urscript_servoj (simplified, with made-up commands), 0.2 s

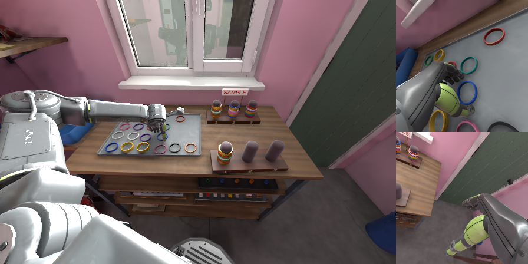R joints 116 69 -71 96 87 -98 26, 450 -384 355, 0 0 -100, 100 0 0, 96, tips 15 -12 123, 21 106 124, 4 106 125, -13 107 122, -28 104 102. L joints 106 64 -124 108 -127 75 -76, 486 402 26, -1 0 -100, -64 -77 1, 67, tips 15 -5 125, 21 -87 125, 4 -87 125, -12 -88 121, -28 -85 109. Torso joints 316. Base. Head 23 43. Camera 98 32 510, 67 28 -68, 39 -92 0
right: servoj([2.0164, 1.2084, -1.2455, 1.6795, 1.5167, -1.7156, 0.4554])
right: rq_move(0)
right: set_thumb([0.015, -0.012, 0.123])
right: set_index([0.021, 0.106, 0.124])
right: set_middle([0.004, 0.106, 0.125])
right: set_ring([-0.013, 0.107, 0.122])
right: set_little([-0.028, 0.104, 0.102])
left: servoj([1.8463, 1.1238, -2.1570, 1.8832, -2.2226, 1.3110, -1.3348])
left: rq_move(78)
left: set_thumb([0.015, -0.005, 0.125])
left: set_index([0.021, -0.087, 0.125])
left: set_middle([0.004, -0.087, 0.125])
left: set_ring([-0.012, -0.088, 0.121])
left: set_little([-0.028, -0.085, 0.109])
set_torso([0.316])
set_base([0.000, 0.000, 0.0000])
set_head([0.3990, 0.7510])

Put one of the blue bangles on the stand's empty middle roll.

left: servoj([1.8249, 1.1197, -2.1615, 1.8776, -2.2397, 1.2964, -1.3179])
left: rq_move(98)
left: set_thumb([0.015, -0.009, 0.125])
left: set_index([0.021, -0.082, 0.125])
left: set_middle([0.004, -0.082, 0.125])
left: set_ring([-0.012, -0.083, 0.121])
left: set_little([-0.028, -0.080, 0.109])
set_base([0.000, 0.000, 0.0001])
